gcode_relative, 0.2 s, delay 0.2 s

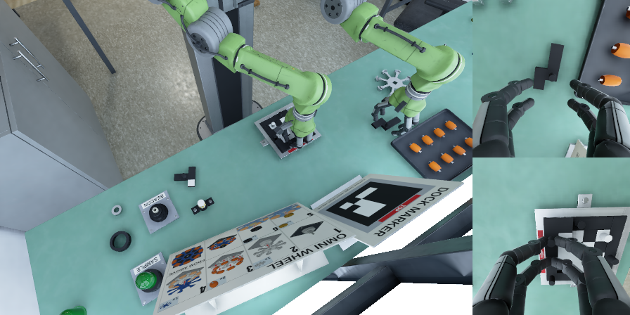R 446 -5 843, -1 -1 -100, -100 -3 1, 7, tips 18 -11 146, 18 12 146, -18 6 143, -18 -5 143. L 554 304 852, 0 0 -100, 99 17 0, 57, tips 18 37 147, 18 -37 147, -18 -36 146, -18 37 146. Base. Camera 741 -349 1589, -40 17 -90, 48 88 -5

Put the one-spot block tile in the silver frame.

T1 G91 G1 X0.1 Y-0.1 Z-3.0 A0.0 B0.0 C0.0 S0.0
T2 G91 G1 X0.0 Y0.0 Z0.0 A0.0 B0.0 C0.0 S57.7
